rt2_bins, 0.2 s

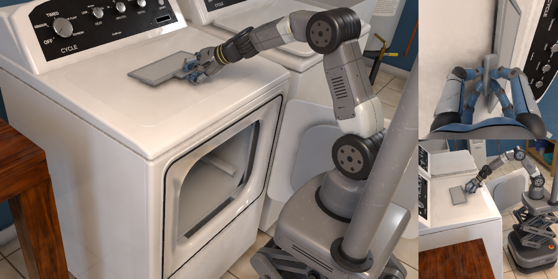R 593 -56 940, 78 13 -61, 54 -63 56, 19, tips 0 -19 123, 14 0 119, 0 13 118, -19 0 123. Camera -140 816 1486, 48 -66 -57, -77 -63 8

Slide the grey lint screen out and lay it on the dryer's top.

0 129 129 129 127 136 124 210 128 128 128 128 128 128 128 128 128 128 128 128
